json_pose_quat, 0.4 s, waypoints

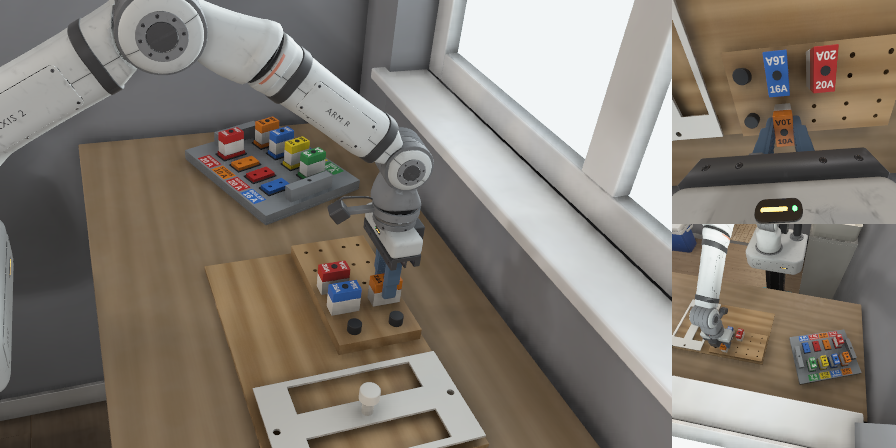R 714 -57 63, 0 0 -100, 0 100 0, 23. Camera 309 -837 776, 31 76 -57, 94 -32 7
{"arm": {"position": [0.714, -0.057, 0.063], "rotation": [0.001, 0.000, 1.000, -0.002], "gripper": 0.023}}

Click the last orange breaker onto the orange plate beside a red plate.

{"arm": {"position": [0.710, -0.041, 0.151], "rotation": [0.001, 0.000, 1.000, -0.001], "gripper": 0.000}}
